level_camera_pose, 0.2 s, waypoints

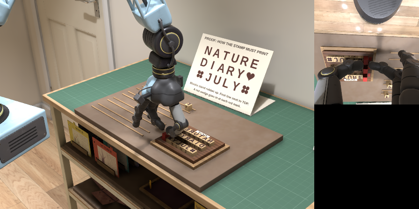R -7 628 1057, -2 100 3, -65 -3 76, 13, tips 0 -20 157, 30 96 176, 0 15 159, -30 101 173. Camera 695, -2 46 89, 100 5 0
R498657514498600503435497576013t500500500i500500500m500500500r500500500

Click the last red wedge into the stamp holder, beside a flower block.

R499650514498600503435497576032t500489501i500517490m500512501r500516489
